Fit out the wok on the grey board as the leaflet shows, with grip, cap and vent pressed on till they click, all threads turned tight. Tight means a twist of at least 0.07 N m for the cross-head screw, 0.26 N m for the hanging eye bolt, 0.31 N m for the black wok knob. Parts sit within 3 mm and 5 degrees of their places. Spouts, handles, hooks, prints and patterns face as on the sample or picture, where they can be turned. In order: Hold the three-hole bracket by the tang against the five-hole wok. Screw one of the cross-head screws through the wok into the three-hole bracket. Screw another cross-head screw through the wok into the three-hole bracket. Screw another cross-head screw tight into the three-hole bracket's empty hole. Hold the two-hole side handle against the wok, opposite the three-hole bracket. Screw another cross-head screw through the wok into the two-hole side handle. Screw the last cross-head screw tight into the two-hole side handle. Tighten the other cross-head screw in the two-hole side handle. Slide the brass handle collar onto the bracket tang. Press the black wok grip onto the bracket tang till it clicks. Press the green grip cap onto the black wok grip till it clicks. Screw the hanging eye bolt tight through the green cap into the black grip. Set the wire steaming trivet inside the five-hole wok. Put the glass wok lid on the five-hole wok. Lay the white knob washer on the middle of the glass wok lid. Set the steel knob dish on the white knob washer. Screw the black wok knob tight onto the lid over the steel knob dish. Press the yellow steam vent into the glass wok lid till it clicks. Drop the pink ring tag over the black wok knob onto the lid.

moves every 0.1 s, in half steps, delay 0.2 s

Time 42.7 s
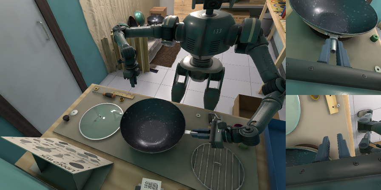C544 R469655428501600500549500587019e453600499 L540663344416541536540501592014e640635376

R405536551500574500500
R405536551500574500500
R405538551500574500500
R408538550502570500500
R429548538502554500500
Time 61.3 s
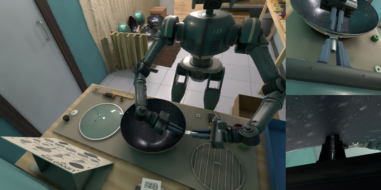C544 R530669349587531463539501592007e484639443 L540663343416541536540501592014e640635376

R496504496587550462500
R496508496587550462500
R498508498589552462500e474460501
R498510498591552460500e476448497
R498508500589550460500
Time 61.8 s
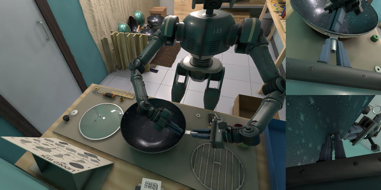C544 R529669348578538450558427536007e477636448 L540663343416541536540501592014e640635376

R500508500587550462500
R500506500589550462500
R502506502589550462500
R502506502589552462500
R504504502589552460500
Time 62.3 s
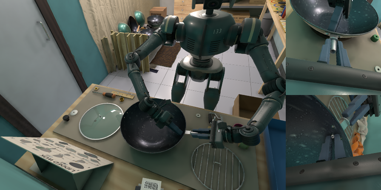C544 R528671348570553452524419447007e473622445 L540663343416541536540501592014e640635376

R504504504587550460500
R504502504587550462500
R504502504587550462500
R506500503587552462500
R506500503589552460500
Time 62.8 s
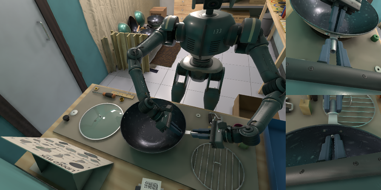C544 R528672349571562466468485406007e477612438 L540663343416541536540501592014e640635376

R506498503587550460500
R506496503587550462500
R506496501585550462500
R506498499576546467500
R504498498562536471500
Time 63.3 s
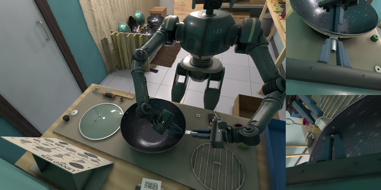C544 R529671351579557480441564451007e484612432 L540663343416541536540501592014e640635376

R502500498536522482500
hold
hold
hold
R502502496500500500508
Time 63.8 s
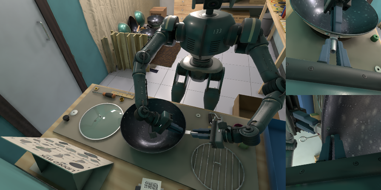C544 R530671351584551482447584491007e487614430 L540663343416541536540501592014e640635376

hold
hold
hold
R498508498485492504500
R496508498464480516500
R496508498440468527500
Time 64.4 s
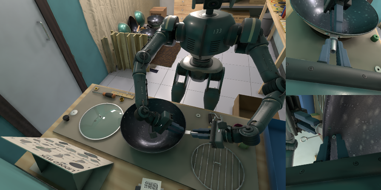C544 R530670351584551482447584492015e487614430 L540663343416541536540501592014e640635376

R496508496424458533500
R497504492413450538500e480484512
R497502490409448540500e478486516
R499498492409448540500e474492519
R501496492409448538500
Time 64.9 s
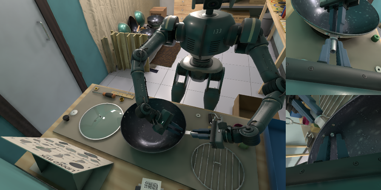C544 R529672351577559478442551436015e483611433 L540663343416541535539501592014e640635376

R499498494411448538500
R496500496413448538500
R498498496413450538500
R498498496413450538500
R498498496413450538500
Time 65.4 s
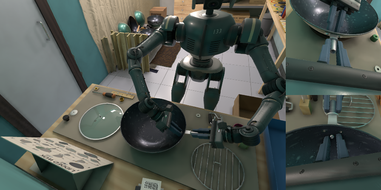C544 R528672349570561463480467408015e476613439 L540663344416541536540501592014e640635376

R500498496413450538500
R502496496411448538500
R502498496411450538500
R502498498413450538500
R502496500413450538500
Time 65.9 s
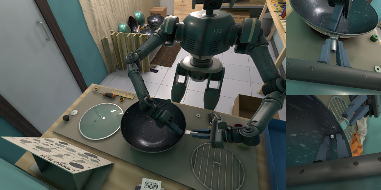C544 R528670348572549451535413465015e473624446 L540663344416541536540501592014e640635376

R504496500411450538500
R504496500411450538500
R506496503411450538500
R506498503411448538500
R505498505413448538500
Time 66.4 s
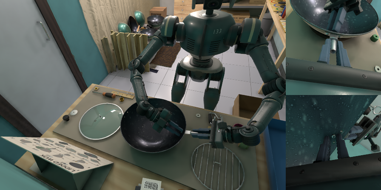C544 R529669348580535452559439553015e477637448 L540663343416541536540501592014e640635376

R505498505413450538500
R504500504411450538500
R501502506411450538500
R501502506411450538500
R502504504413450540500
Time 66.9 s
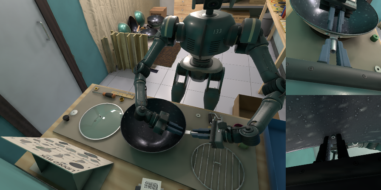C544 R530669349589531466529520594015e485640442 L540663344416541536540501592014e640635376

R502506502419454537500
R502506502430460532500
R500506500451472522500
R500504498477486511500
hold
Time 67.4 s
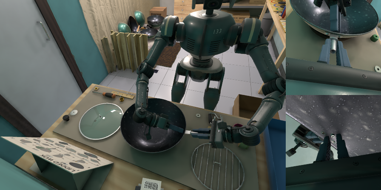C544 R530670351589540479477580555015e490636436 L540663344416541536540501592014e640635376

hold
R500502498500502500496
hold
R502500498500500498497
hold
